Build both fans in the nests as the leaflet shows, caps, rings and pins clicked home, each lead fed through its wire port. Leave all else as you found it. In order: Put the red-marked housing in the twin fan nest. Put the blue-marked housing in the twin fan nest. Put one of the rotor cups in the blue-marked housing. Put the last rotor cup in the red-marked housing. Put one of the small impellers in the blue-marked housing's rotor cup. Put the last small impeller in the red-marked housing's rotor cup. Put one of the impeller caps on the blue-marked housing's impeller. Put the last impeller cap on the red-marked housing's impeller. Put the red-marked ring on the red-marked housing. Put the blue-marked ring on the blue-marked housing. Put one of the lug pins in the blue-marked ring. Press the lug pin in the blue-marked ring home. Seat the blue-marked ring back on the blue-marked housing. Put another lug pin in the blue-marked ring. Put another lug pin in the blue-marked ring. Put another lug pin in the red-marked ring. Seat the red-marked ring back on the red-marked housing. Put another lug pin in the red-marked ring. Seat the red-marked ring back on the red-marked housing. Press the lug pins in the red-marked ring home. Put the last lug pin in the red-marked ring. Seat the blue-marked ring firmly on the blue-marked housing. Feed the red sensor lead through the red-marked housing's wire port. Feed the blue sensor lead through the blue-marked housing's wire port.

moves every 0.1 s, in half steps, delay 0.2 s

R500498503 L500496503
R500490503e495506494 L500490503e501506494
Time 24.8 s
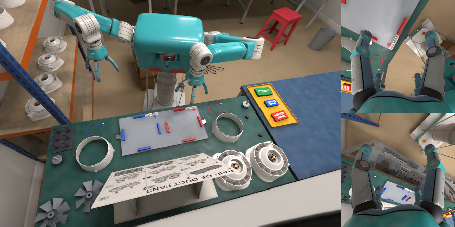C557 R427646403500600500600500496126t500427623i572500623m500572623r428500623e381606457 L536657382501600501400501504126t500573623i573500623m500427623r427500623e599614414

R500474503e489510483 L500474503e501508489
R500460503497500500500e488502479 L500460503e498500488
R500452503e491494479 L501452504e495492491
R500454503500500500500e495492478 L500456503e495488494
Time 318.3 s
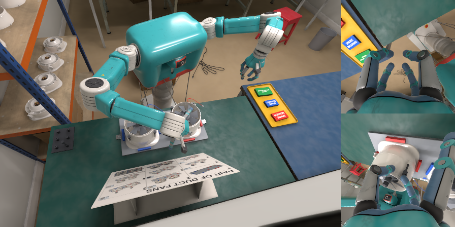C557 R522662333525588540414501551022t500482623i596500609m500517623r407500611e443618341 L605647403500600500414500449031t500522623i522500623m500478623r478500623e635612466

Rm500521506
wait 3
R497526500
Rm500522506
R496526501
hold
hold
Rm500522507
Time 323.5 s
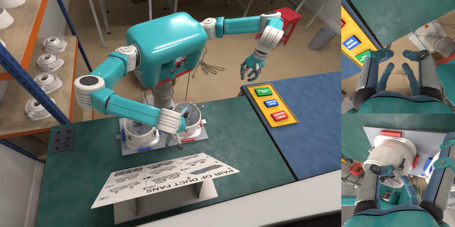C557 R519661335524588541414500551024t500481623i596500609m500519623r407500611e439616342 L605647403500600500414500449031t500522623i522500623m500478623r478500623e635612466

R500508503
R500500503
hold
R498498501
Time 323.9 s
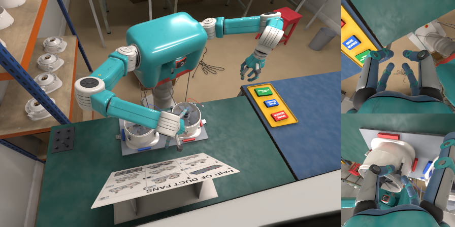C557 R518665335524588541414500551024t500481623i596500609m500519623r407500611e439618342 L605648403500600500414500449031t500522623i522500623m500478623r478500623e635612466

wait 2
Rt500504500m500495500
hold
Rt500504500m500494500
Rt500505500m500494499
Rm500494499
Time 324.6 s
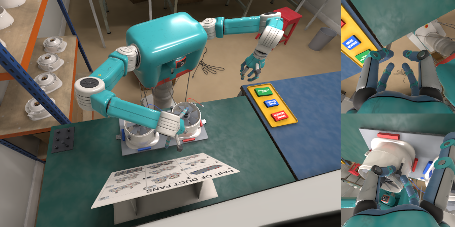C557 R518665335524588541414500551018t500485623i596500609m500516624r407500611e439618342 L605648403500600500414500449031t500522623i522500623m500478623r478500623e635612466

Rt500505500m500494500
Rt500499500m500495500
Rt500503498m500496497r497500497
Rt500507496i497500503m500491494r499500499
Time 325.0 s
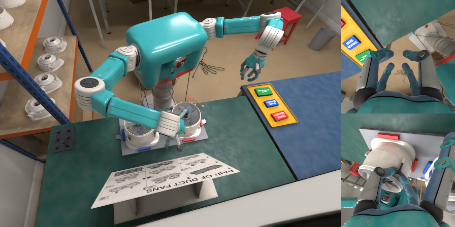C557 R518665335524588541414500551010t500488623i596500609m500511623r407500611e439618342 L605648403500600500414500449031t500522623i522500623m500478623r478500623e635612466

Rt500512494i495500504m500487491r502500502
Ri495500504r504500503
Ri495500504r505500503
Ri495500504r504500503
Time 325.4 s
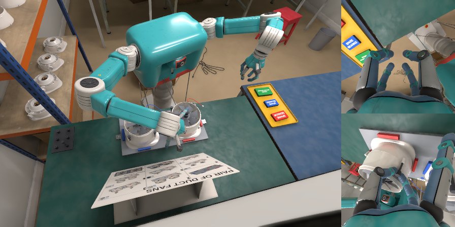C557 R519665335524588541414500551007t500489623i593500612m500509622r409500613e439618342 L605648403500600500414500449031t500522623i522500623m500478623r478500623e635612466

Ri495500504r506500504
Ri494500504r506500504
Ri495500503r504500502
hold
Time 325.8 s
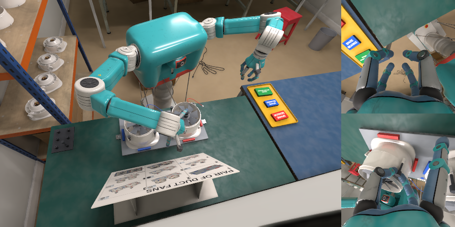C557 R519665335524588541414500551007t500489623i587500616m500509622r415500617e439618342 L605648403500600500414500449031t500522623i522500623m500478623r478500623e635612466

Ri496500502r502500501
R500496500i496500502m500487492r504500502
R500494500i495500502r505500502
hold
Ri496500502r503500501
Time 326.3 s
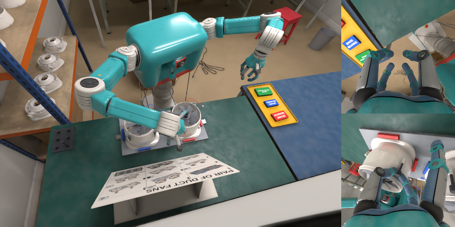C557 R519665335524588541414500551007t500489623i581500619m500510622r419500619e439618342 L605648403500600500414500449031t500522623i522500623m500478623r478500623e635612466

hold
hold
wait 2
R498494501
hold
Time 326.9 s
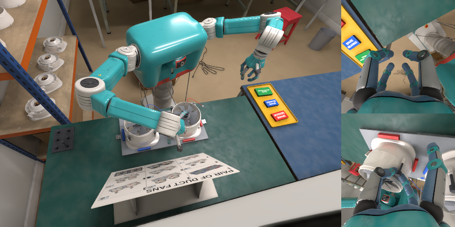C557 R519665335524588541414500551007t500489623i576500622m500510622r424500621e439618342 L605648403500600500414500449031t500522623i522500623m500478623r478500623e635612466

hold
hold
R498498501
R498500501
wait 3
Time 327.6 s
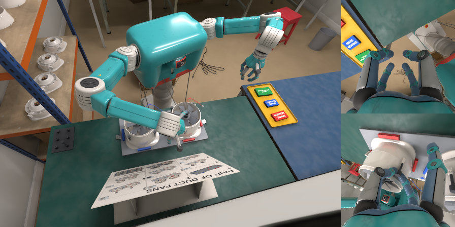C557 R519665335524588541414500551007t500489623i576500622m500510622r424500621e439618342 L605648403500600500414500449031t500522623i522500623m500478623r478500623e635612466

R498498501
R498500501
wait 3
R498496501
R498494501
R498492501
R498490501
R500490503
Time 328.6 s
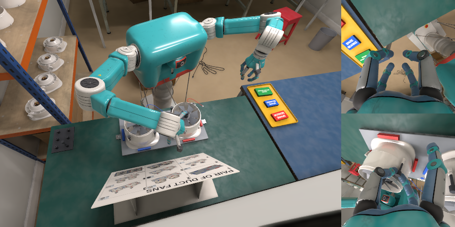C557 R519665335524588541414500551007t500489623i576500622m500510622r424500621e439618342 L605648403500600500414500449031t500522623i522500623m500478623r478500623e635612466

hold
R498494501
hold
hold
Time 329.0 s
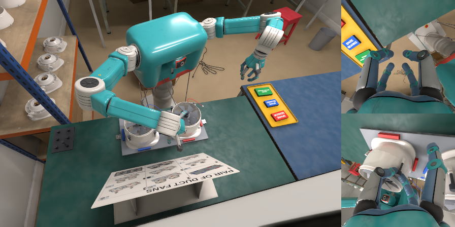C557 R519664335524588541414500551007t500489623i576500622m500510622r424500621e439618342 L605648403500600500414500449031t500522623i522500623m500478623r478500623e635612466

R498500501
R498504501
R498504501
hold
Rt500508495i499500500m500489494r501500501
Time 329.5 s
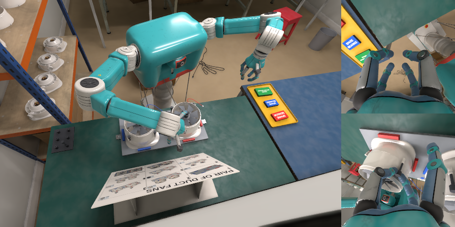C557 R519665335524588541414500551007t500489623i576500622m500510622r424500621e439618342 L605647403500600500414500449031t500522623i522500623m500478623r478500623e635612466

Rt500505497m500494497
Rt500504498i503500499m500495498r498500499
Ri505500498r496500498
R498498501t500502499i502500499m500497499r498500499
R498496501t500501500i497500501m500499500r501500501
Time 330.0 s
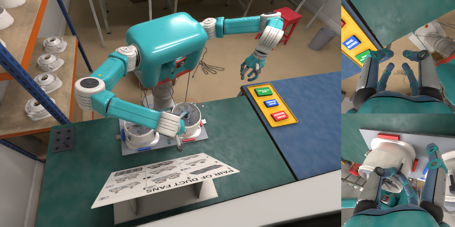C557 R519665335524588541414500551008t500489622i576500622m500510622r424500622e439618342 L605648403500600500414500449031t500522623i522500623m500478623r478500623e635612466

R498494501t500499500m500501500
Rt500497500m500502500
R499486498t500496499m500504499
R496474495t500495500i505500497m500506500r495500497
